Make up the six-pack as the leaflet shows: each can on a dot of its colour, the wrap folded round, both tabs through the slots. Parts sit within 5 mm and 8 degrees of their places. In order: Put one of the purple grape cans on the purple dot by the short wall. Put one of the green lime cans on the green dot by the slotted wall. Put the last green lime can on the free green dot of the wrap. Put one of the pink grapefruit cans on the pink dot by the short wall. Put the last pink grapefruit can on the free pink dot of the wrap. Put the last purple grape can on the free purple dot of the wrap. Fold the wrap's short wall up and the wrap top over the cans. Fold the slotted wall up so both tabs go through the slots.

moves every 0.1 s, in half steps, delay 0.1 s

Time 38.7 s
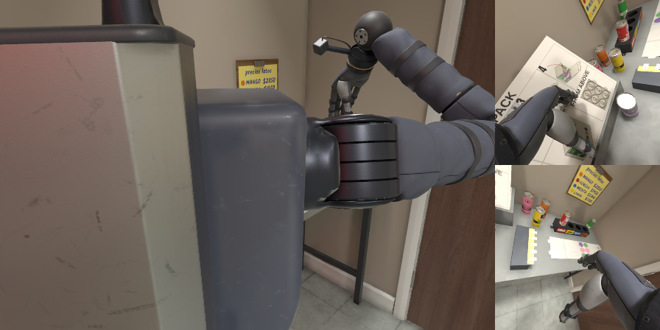C519 R560543442500600500494500600096t515488623i521606624m504606625r487607622l472604602e606542370 L437555461500600500506500400096t515512623i521394624m504394625r487393622l472396602e375540398

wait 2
Li501500500r500511501l500502501
Li502500500m501500500r500542494l502524507
Li502500500m502500500r502564467l506554496
Lr503551448l507561468
Lr502524456l504538454
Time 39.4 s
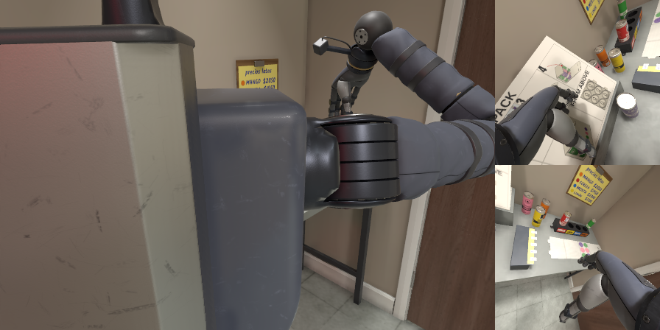C519 R560543442500600500494500600096t515488623i521606624m504606625r487607622l472604602e606542370 L437555461500600500506500400096t515512623i523395624m505394625r488449603l476437606e375540398

Li501500500r501504479l502512463
Ll500500483
Lr500499495l501500494
hold
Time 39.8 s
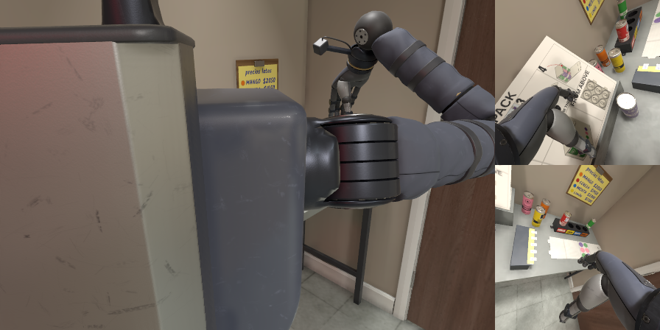C519 R560543442500600500494500600096t515488623i521606624m504606625r487607622l472604602e606542370 L437555461500600500506500400096t515512623i524395624m506394625r490461570l479461561e375540398

Ri501500500r500489501l500498501 Lr500500498
Ri502500500m501500500r500458494l502476507 Lr500500499
Rm502500500r502437467l506446496
Rm502500500r503449447l507439468
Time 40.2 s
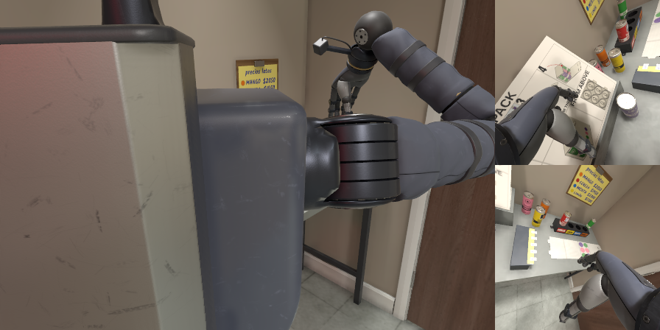C519 R560543442500600500494500600096t515488623i522605624m504606625r487578620l473590608e606542370 L437555461500600500506500400096t515512623i524395624m506394625r490460567l479461559e375540398

Ri501500500r502476456l505461455
Rr501496479l501489465
Rl500501483
Rt500501500i500499500m500499500r500501495 Lt500499500i500501500m500501500
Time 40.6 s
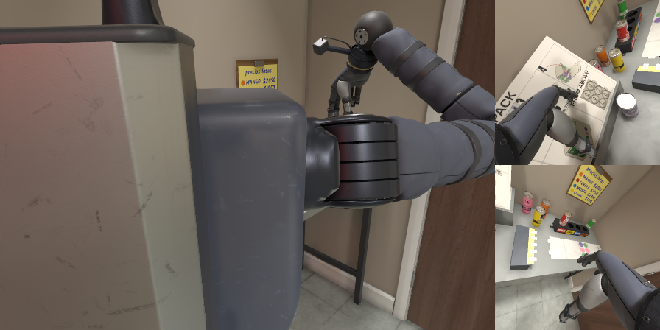C519 R560543442500600500494500600096t515488623i524605624m506606625r490539570l478539564e606542370 L437555461500600500506500400096t515512623i524395624m506394625r490460566l479461559e375540398

R489502498t500509501i500488501m500491500l501500497 L496500493500508500500t500491501i500512501m500509500
R474504496t500511501i500485501m500488500 L492502483500518500500t500488501i500515501m500512500
R449512493500498500500t500515501i500487500m500488500 L484506469500530500500t500486501i500513500m500512500
R424522491500494500500t500505500i500496500m500490500 L479512454500540500500t500490500i500505500m500510500
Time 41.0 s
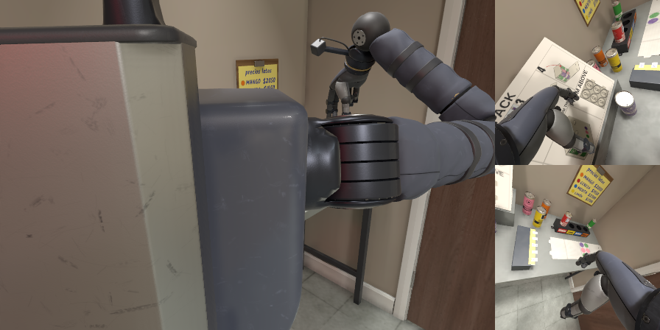C519 R556544441500600500494500600082t515497624i524592625m506597625r490540566l479539560e604543373 L436555459500600500497500400082t515502624i524408625m506404625r490460566l479461559e370541395

R403530488500494500500t500506500i500498500m500495500 L475520436500544500500t500496500i500503500m500505500
R390534487500494500500i500498500m500499500 L471528421500546500500t500498500i500502500m500501500
R384538486500492500500t500507500i500495500m500499500r500500499l500500499 L471532410500546498500i500501500m500502500
R383542484500492500500t500501500i500499500r500499500 L472536406498544499500
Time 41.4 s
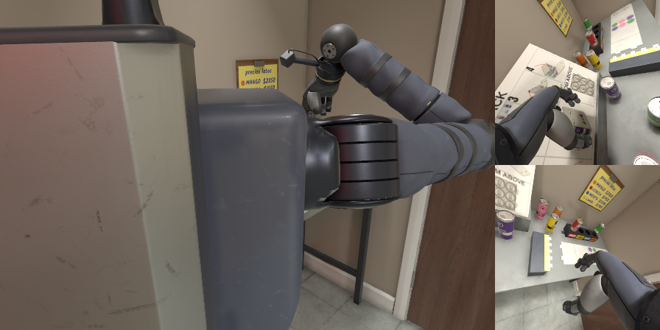C519 R535551439500600500489500599070t515505624i523588625m506590625r490540566l479539560e596547385 L430560444500600501465500406070t515496624i524412625m506410625r490460566l479461559e357547382

R385544484500492500500m500498500r500499500e446504560 L473538404498542500500
R388544485500492500500r500500501e445498556 L475538403498542500500e442504409
R389544483500490500500r500501500e435508556 L475538403500544500500
R387546483500490500500 L476538405500544498500
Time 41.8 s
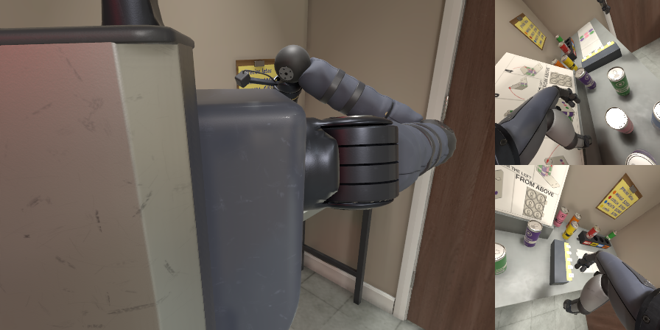C519 R510560436500600500484500599068t515505624i524588625m506589625r490540566l479539559e583549398 L425568424499600500437500422069t515495624i524412625m506412625r490460566l479461559e344548363

R387548483500488502500 L477534413498546499500
R387550483500488502500 L483528426498546500500
R394546484500488500500 L486522442498546500500
R398538487500486500500 L491516455498544500500
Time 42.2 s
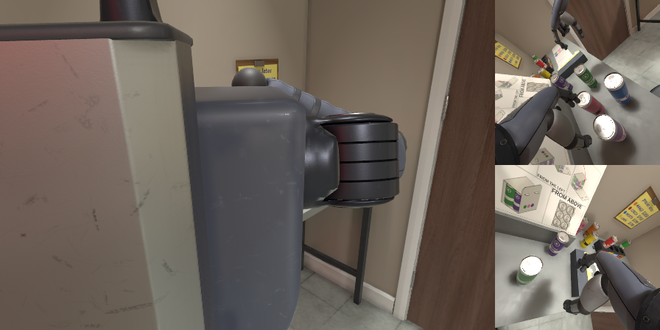C519 R486571432500600500475500597068t515505624i524588625m506589625r490540566l479539559e564555408 L421575406500600501415500447069t515495624i524412625m506412625r490460566l479461559e338545346

R413528490500488502500 L494512473500536498500
R434522491500490502500e450506516 L497510486500524498500
R457516494500492500500 L501506496498512500500
R479510497
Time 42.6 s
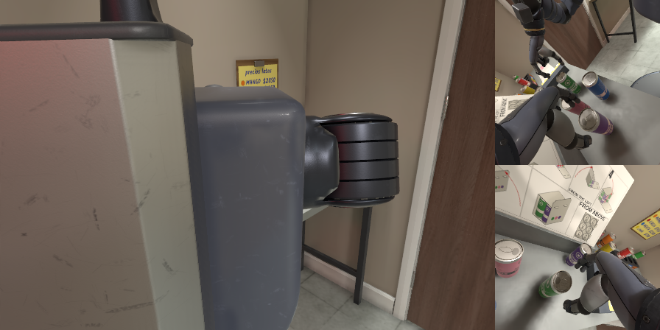C519 R469577430500600500467500594068t515505624i524588625m506589625r490540566l479539559e553557412 L419577401500600500405500468069t515495624i524412625m506412625r490460566l479461559e338545344

R492504500500498502500
R498502499
hold
hold
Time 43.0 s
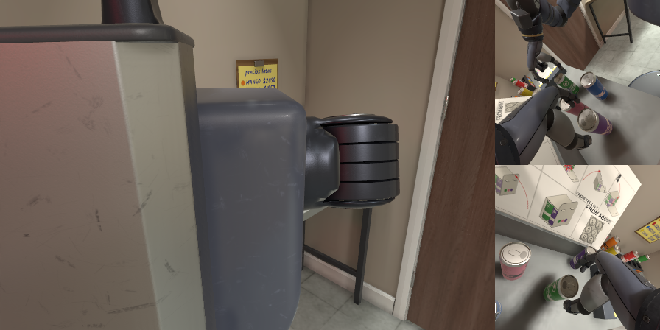C519 R467577430500600500466500594068t515505624i524588625m506589625r490540566l479539559e552557412 L420577401500600500405500469069t515495624i524412625m506412625r490460566l479461559e338545345

R500502502t500501500i500499500m500499500 L500502500i500501500
R502514501t500509500i500491500m500491500 L501514496t500491500i500510500m500509500
R504528501t500512500i500488500m500488500 L503528493t500488500i500512500m500512500
R504536499t500512500i500488500m500488500 L503536495t500489500i500512500m500512500
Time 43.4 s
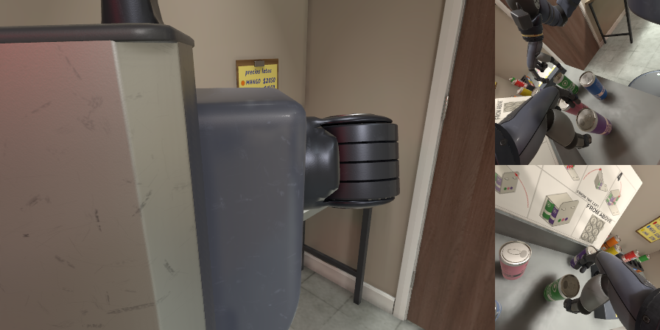C519 R468581430500600500466500594054t515512624i524580625m506581625r490540566l479539559e553559411 L420580400500600500405500469054t515488625i524420625m506419625r490460566l479461559e338545344

R500534500t500500499i500499500m500499500 L501536498t500490500i500505500m500505500
R500524500t500506499i500498499m500498499r500500499 L500526498t500502500i499500500m501500500
R500516500t501508499i499496499r500500498l500500498 L498514500t501489498i499506499m500506498r500500498l500499499
Rt501510500i499495500m500495499r500500497 Lt501477495i499512498m500513496r500500497l500500498
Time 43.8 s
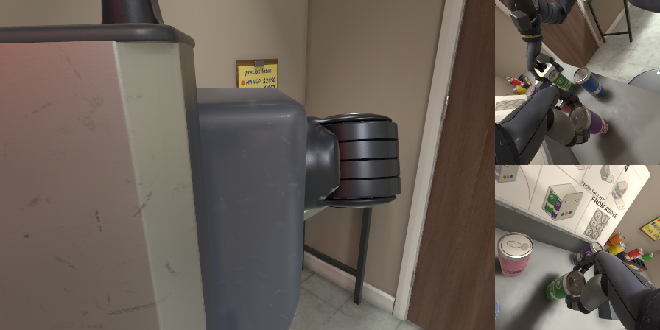C519 R468586430500600500466500594048t515515624i524578625m506578625r490540565l479539559e554562410 L420586400500600500405500469049t515486625i523423625m506422625r490460566l479461559e338546343

Rt501511499i499494500m500495499r500500497l500500498 L500502500t502467492i499517497m499517495r500500497l501500497
Rt501512499i500493500m500495499l500501498 Lr500500497l501500497
Rt501513498i500492499m500493499r500501498 Lt502467491i498518496m500518495r500500497
Rt501514498i499491499r500501498 Lr500500497l500500498
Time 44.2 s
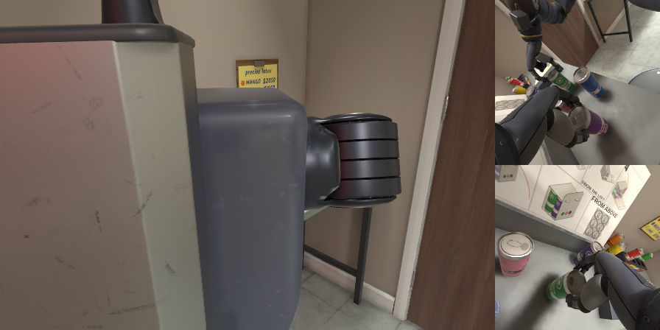C519 R468586430500600500466500594047t515516624i524577626m506577625r490541562l478540556e554562410 L420586400500600500405500469046t515484624i524424625m506423625r490460562l479461556e338546343

R500496500t501515498m500493499l501500499 L500496500m500517495r500500497l500500498
R500486500t501517498i499491499m500492499e500482500 L500486500t503469492i498516497l500500498e500482500
R500472500e500468500 L500472500t503470493m499516496r500499497l500499498e500468498
R500458500t502519497i499490499m500491498r500500499l500500499e500458500 L500460500t502472493i498515497m500515496l500499498e500456498
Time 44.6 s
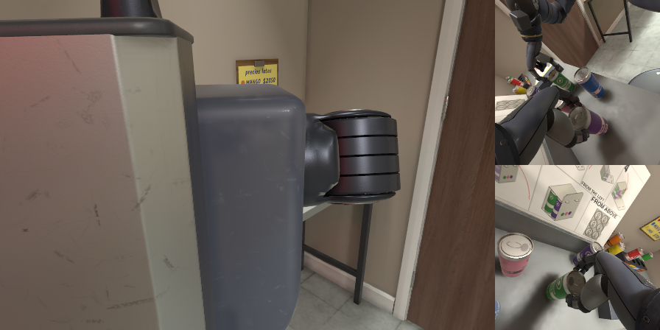C519 R467583430500600500466500594046t515516624i524577626m506577626r490541561l479540555e554559410 L420583400500600500405500469046t515484624i524424625m506423625r490460559l479461553e338543343

R501452498t502520496i499489498r500501498e500454500 L501452498t502473494i499514498r500499498e500454500
R500442500e499448502 L502440500t502475495i499513498m500513497r500499498l500499499e500452502
R500438500t502522496i499488498m500489497l500501499e497446505 L500438500t501476495i499512498l500499499e500452502
R500448500t502523495i498487498r500500499l500501499e499454502 L500450500r499499499l500499499e500456500
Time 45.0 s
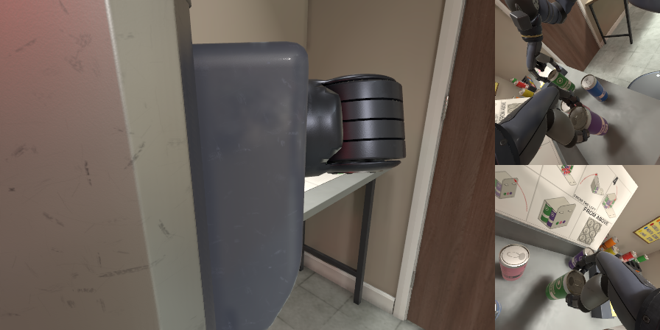C519 R468571430500600500466500594046t515516624i524577626m506577626r490542559l478540554e554548410 L420571400500600500405500469046t515485625i524424626m506423626r490459557l478459551e338533343

R500456498t502524494m500488496l500501498e500458500 L500458500t501477496m499512497r499499499e500458500
R501454498t502526494i498486497r499500498e500456500 L502454500r500498499e500456500
R501456498m500487496e500456500 L502454500e500456500
R502456500t502528493i499485497r500501499e500456500 L500456498t502476495r500499500e500456498
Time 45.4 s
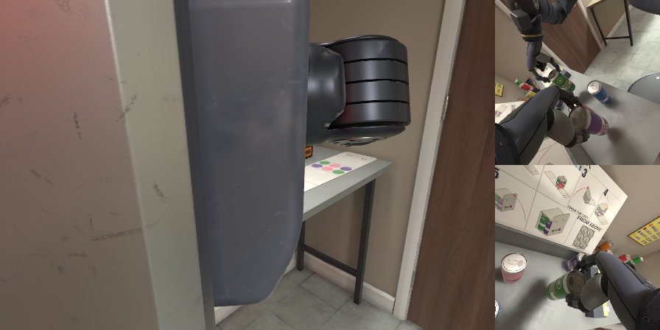C519 R468562430500600500466500594045t515516624i524577625m506576625r490542557l478541552e554539410 L420562400500600500405500469046t515485625i524424626m505424626r490457556l478459551e338524343

R500456500t502529493m500487496r500501499l500500499e500456500 L500456498e500456498
R500454500e500454500 L500454498e500456498
R500454498e498454500 L502454500e500454500
R500452498e498454500 L502452500t501475494m501513496e500454500
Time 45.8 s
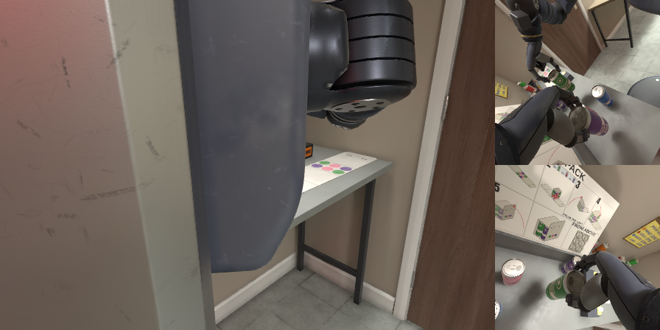C519 R468553430500600500466500594045t515516624i524577625m506576625r490543557l478541551e554529410 L420553400500600500405500469046t516485625i524424626m505424626r490457556l478459551e338514343

R500452500t502527494m500488497e500454500 L500452500e500454500
R502452500e500454500 L500452498e500454498
R502454500t502526494i498486497r500500499e500454500 L500454498t501474494i498513497e500454500
R500454498e500456500 L501454498e500456500
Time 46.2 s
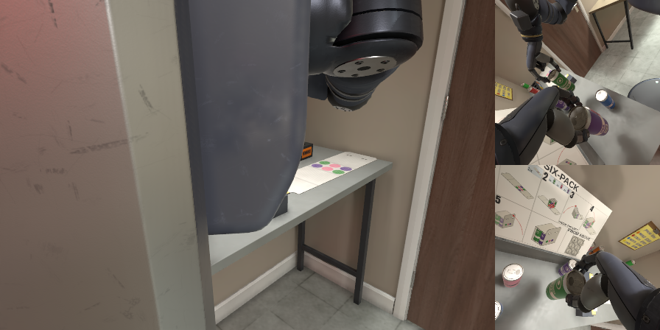C519 R468543430500600500466500594045t515516624i524577625m506576625r490543556l478541551e554519410 L420543400500600500405500469046t515485624i524424625m506423626r490457556l478459551e338504343

R500460498t502525495i498487498m500489497e500456500 L502460500e500456500
R500468498e501462498 L500468500t502474495e500458498
R502478500e501476498 L500478500e500472498
Re502490500
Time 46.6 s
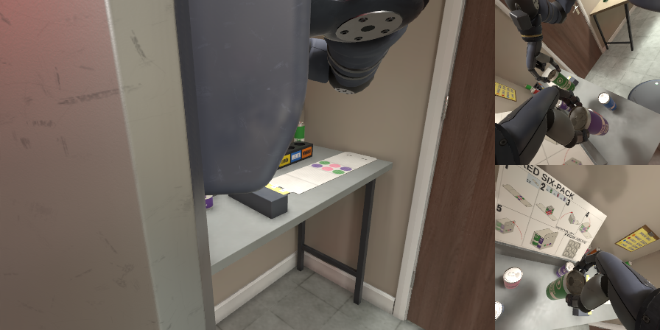C519 R467536430500600500466500594046t515516624i524577626m506576625r490543556l478541551e554512410 L420536400500600500405500469046t515485624i524425625m506424625r490457556l478459551e338496343

hold
hold
hold
hold
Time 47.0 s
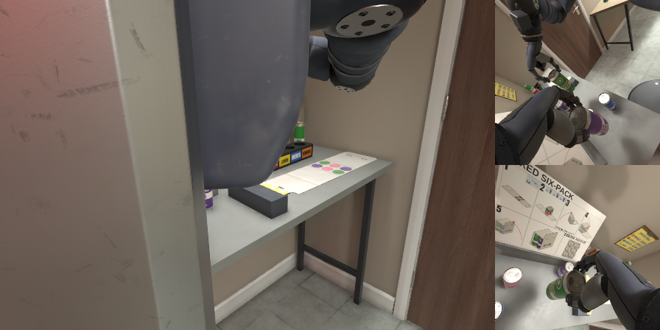C519 R468536430500600500466500594046t515516625i524577626m506576625r490543556l478541551e554512410 L420536400500600500405500469046t515485625i524425625m506424625r490457556l478459551e338496343

hold
Re488534491
Re473566480
Re463578474
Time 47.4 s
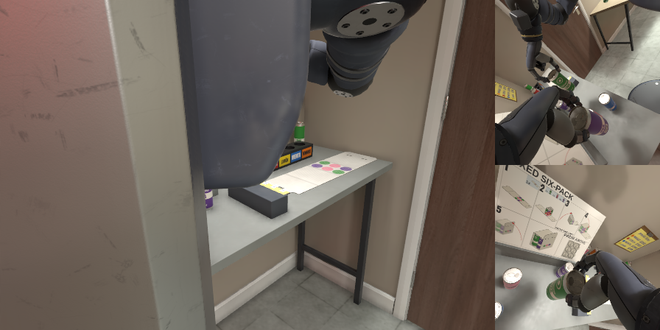C519 R468536430500600500466500594046t515516625i524577626m506576625r490543556l478541551e551519408 L420536400500600500405500469046t515485625i524425625m506424625r490457556l478459551e338496343

Re458576471
R500498498e453572468
Re449566465
Re446562461
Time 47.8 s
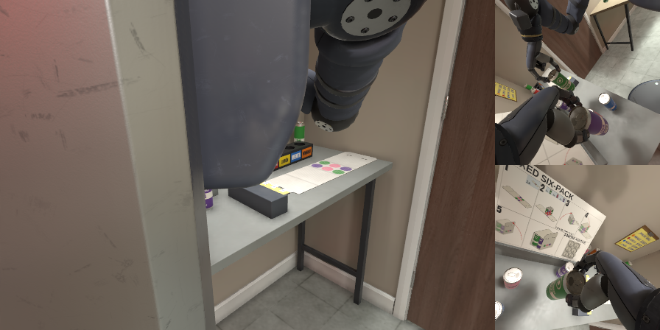C519 R468536430500600500466500594046t515516625i524577626m506576625r490543556l478541551e542534401 L420536400500600500405500469046t515485625i524425625m506424625r490457556l478459551e338496343

Re453548468
hold
hold
hold
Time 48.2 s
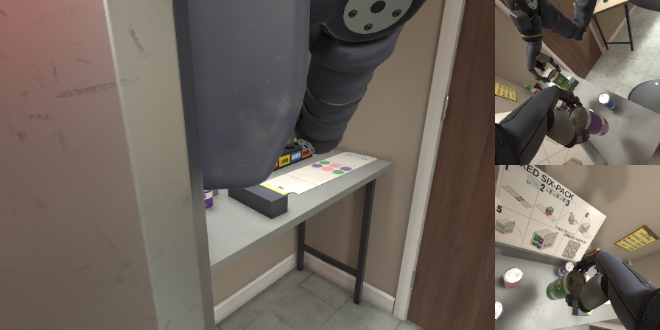C519 R467536430500600500466500594046t515516625i524577626m506576625r490543556l478541551e536540397 L420536400500600500405500469046t515485625i524425625m506424625r490457556l478459551e338496343

Lt503474494i498512498
B500500494
B501500479
R502498500 B502500461
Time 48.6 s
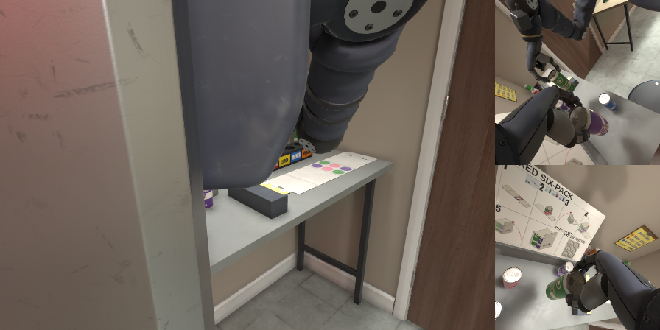C519 R470536430500600500468500595046t515516625i524577626m506576625r490543556l478541551e538540395 L421536401500600500404500471046t516485624i524424625m506424625r490457556l478459551e339496346

B502500449
L507498503 B502500449
B501500460
R499496496 B501500479
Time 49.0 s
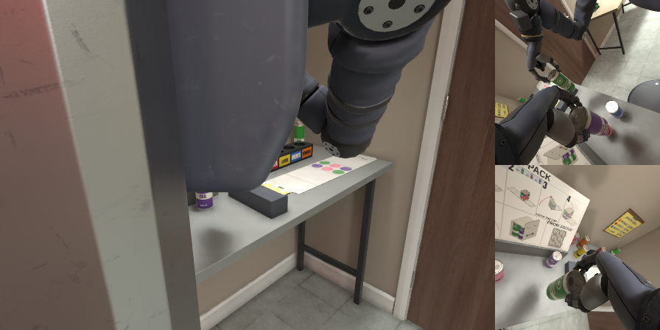C519 R487536431500600500482500598046t515516625i524577626m506576625r490543556l478541551e549540387 L435536410500600500401499485046t516485624i524424625m506424625r490457556l478459551e345496366

B500500494
R493496496 L493498496 B500500500
R496498499 B500500498
B500500496
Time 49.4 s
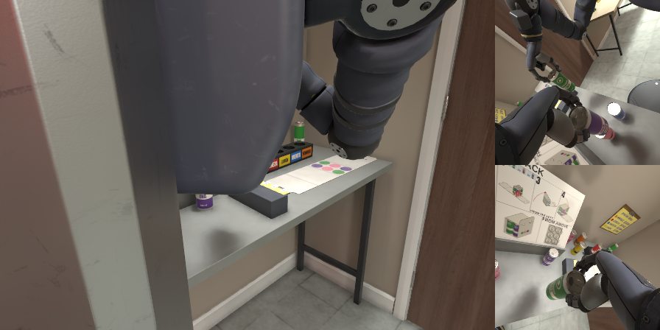C519 R488536430500600500483500599046t515516625i524577626m506576625r490543556l478541551e550540386 L435536410500600500401500486046t516485624i524424625m506424625r490457556l478459551e345496368

B500500493
B500500492
B501500490
B501500489
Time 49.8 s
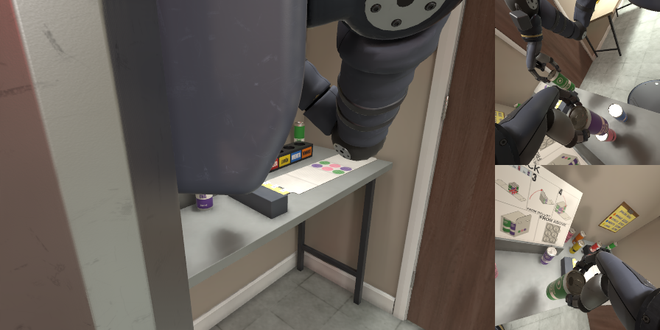C519 R491536430500600500485500599046t515516625i524577626m506576625r490543556l478541551e551540384 L438536411500600500401500488046t516485624i524424625m506424625r490457556l478459551e346496371

B501500488
B500500487
B500500486
Lt500474494 B500500485
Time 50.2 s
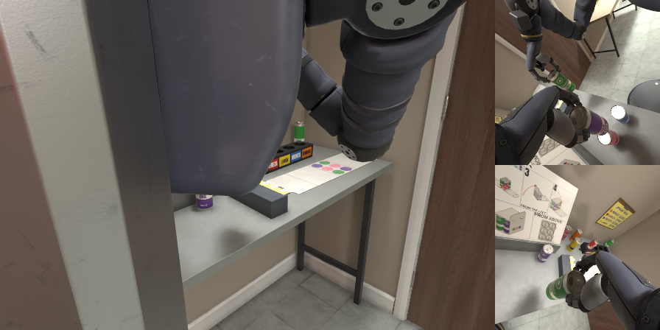C519 R495536430500600500489500599046t515516625i524577626m506576625r490543556l478541551e554540381 L442536412500600500400500492046t516485624i524424625m506424625r490457556l478459551e349496376

B501500484
B501500484
B501500483
B501500483
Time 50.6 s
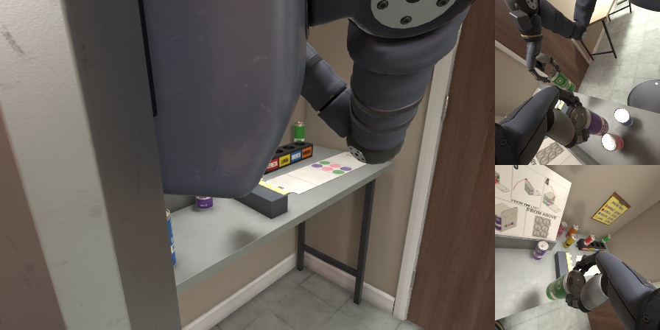C519 R501536429500600500494500600046t515516625i524577626m506576625r490543556l478541551e557540378 L447536414500600500400500497046t515484624i524424625m506423625r490457556l478459551e352496382

B501500482
B500500482
B500500482
B501500482
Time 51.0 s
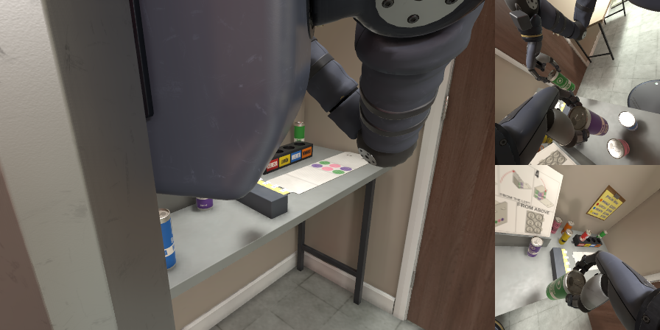C519 R507536428500600500499500600046t515516625i524577626m506576625r490543556l478541551e560540374 L452536416500600500400500502046t515484624i524424625m506423625r490457556l478459551e356496389

B501500482
B501500483
B500500484
B500500484
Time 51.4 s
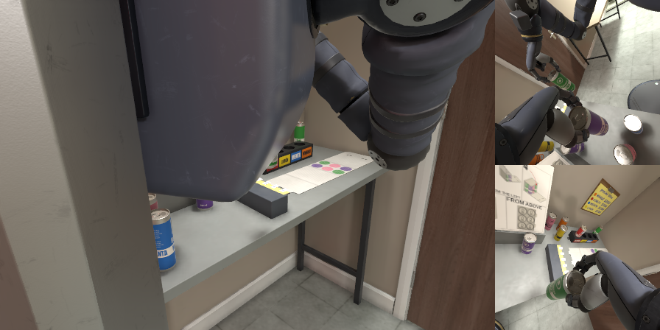C519 R513536427500600500504500600046t515516625i524577626m506576625r490543556l478541551e563540370 L457536417500600500400500507046t515484624i524424625m506423625r490457556l478459551e359496395

Rt503524494 B501500484
B501500485
B500500487
Rt502527494i498485497 B500500488
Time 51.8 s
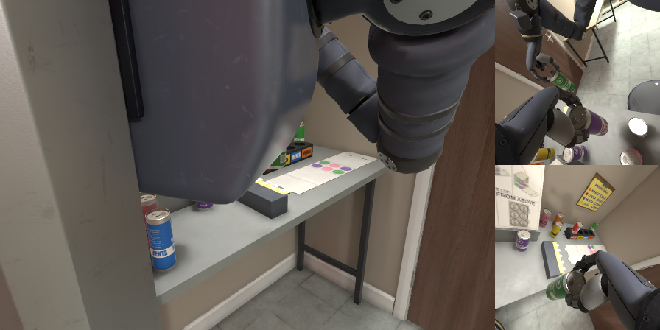C519 R518536425500600500509500600045t516516624i524577626m506576625r490543556l478541551e566540366 L462536418500600500401500512046t515484624i524424625m506423625r490457556l478459551e363496401

B501500489
B501500490
B500500492
B500500493
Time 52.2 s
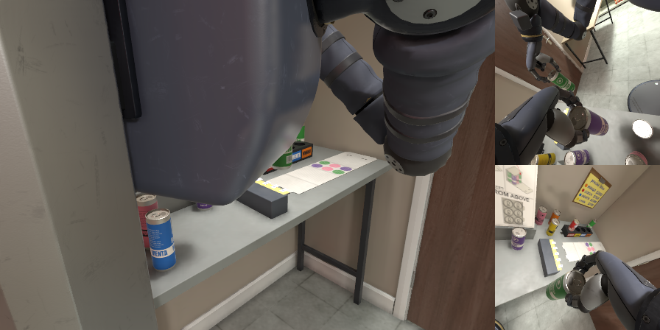C519 R521536424500600500512500599045t516516624i524577626m506576625r490543556l478541551e567540363 L465536419500600500401500515046t515484624i524424625m506423625r490457556l478459551e366496404

B500500494
Rt501526494 Lt502474495m499514496 B500500496
hold
B500500499
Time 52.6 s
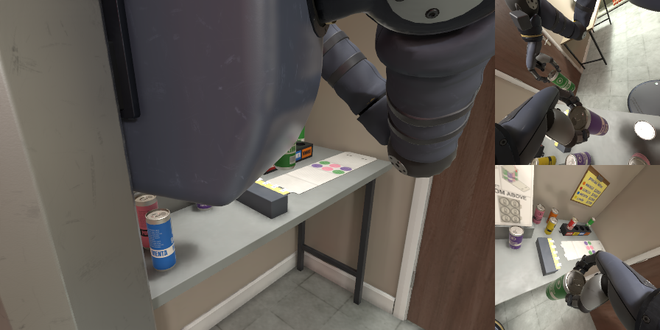C519 R522536423500600500513500599045t516516624i524577626m506576625r490543556l478541551e568540362 L466536419500600500401500516046t515485624i524424625m505424625r490457556l478459551e367496405

hold
hold
hold
hold
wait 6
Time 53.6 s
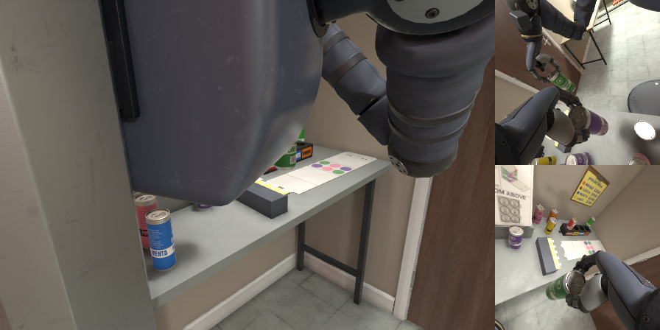C519 R522536423500600500513500599045t516516624i524577626m506576625r490543556l478541551e568540362 L466536419500600500401500516046t515485625i524424625m505424625r490457556l478459551e367496406

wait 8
Lt501475495 B500500499
B500500498
Rt501525495i498486497
hold
hold
hold
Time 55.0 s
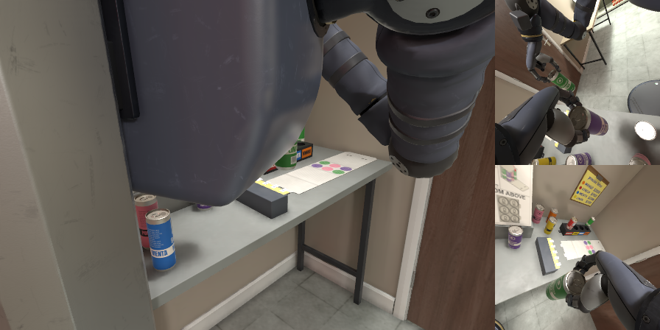C519 R523536423500600500513500599046t515516624i524576625m506576625r490543556l478541551e568540362 L467536419500600500401500516046t515485625i524424625m505424625r490457556l478459551e367496406

hold
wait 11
Rt503526494
hold
Lt500475495m501513497
